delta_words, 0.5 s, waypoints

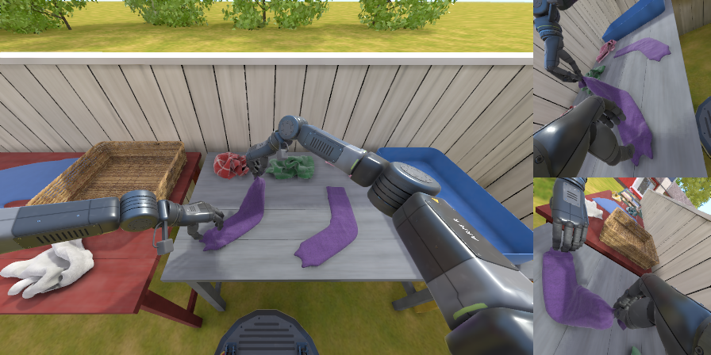R -36 457 475, -5 100 1, -98 -5 18, 0, tips 15 40 125, 22 50 126, 5 50 126, -12 47 122, -28 49 110. L -180 521 275, 3 100 2, -81 3 -58, 45, tips 15 -17 124, 21 -76 125, 4 -76 125, -13 -76 122, -27 -78 109. Base. Head 0 43. Camera 1386, 0 71 70, 100 0 0

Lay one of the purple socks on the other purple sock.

R right 0t505535481i498479490m500490495r500500500l500500500 L down 46 away 20 ccw 2 close 1t501499500i500500500m500500500r500500500l500500500 B500500500
